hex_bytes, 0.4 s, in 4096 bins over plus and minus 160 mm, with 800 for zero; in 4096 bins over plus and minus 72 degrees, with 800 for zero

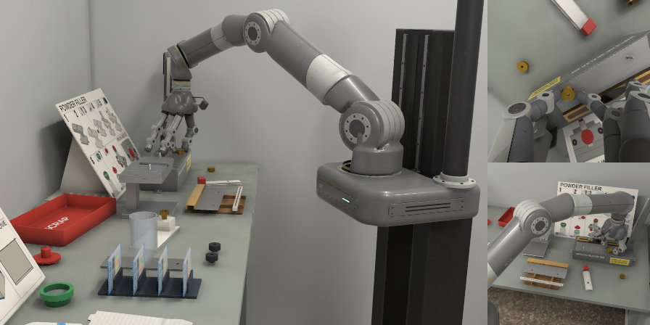R -196 393 1962, -4 100 -4, -60 -6 -80, 26, tips 0 -26 175, 30 108 170, 0 23 178, -30 106 171. Base. Camera 493, 0 22 98, 100 -2 0

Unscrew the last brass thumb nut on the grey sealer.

80C8068048017BCCD6D668008398018008D87478007F28068008E274F800800800
